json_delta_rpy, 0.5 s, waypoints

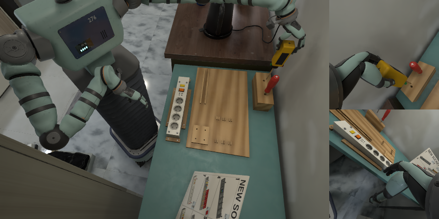R 271 5 120, 0 0 -100, 91 42 0, 74, tips 12 -4 104, 18 83 105, 3 83 105. L 611 540 285, 0 -1 -100, -94 -35 1, 37, tips 13 -14 105, 18 -65 105, 4 -63 105. Base. Camera 731 -160 819, -42 28 -86, 68 73 -9

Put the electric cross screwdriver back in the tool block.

{"right": {"position": {"x": -0.4, "y": -0.4, "z": 0.1}, "index": {"index_x": -0.1, "index_y": 0.2, "index_z": 0.0}, "middle": {"middle_x": 0.1, "middle_y": 0.5, "middle_z": 0.0}}, "left": {"position": {"x": 2.3, "y": 4.9, "z": -7.6}, "rotation": {"roll": 0.6, "pitch": -0.3, "yaw": 0.8}, "grip": 0.28, "thumb": {"thumb_x": 2.3, "thumb_y": -23.7, "thumb_z": -5.3}, "index": {"index_x": -0.5, "index_y": 16.1, "index_z": -3.7}, "middle": {"middle_x": -0.2, "middle_y": 6.4, "middle_z": -1.7}}, "base": {"forward": 0.0, "left": -0.1, "turn_left": 0.0}}
